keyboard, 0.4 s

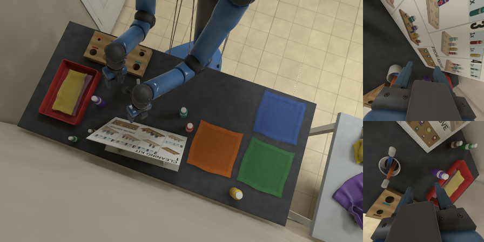R -322 976 361, -28 94 -19, -78 -34 -53, 57. L -210 977 195, -28 94 -19, -78 -34 -53, 57. Base. Camera 1188, 0 98 18, 100 0 0

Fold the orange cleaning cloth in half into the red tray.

B -4 17 2.5
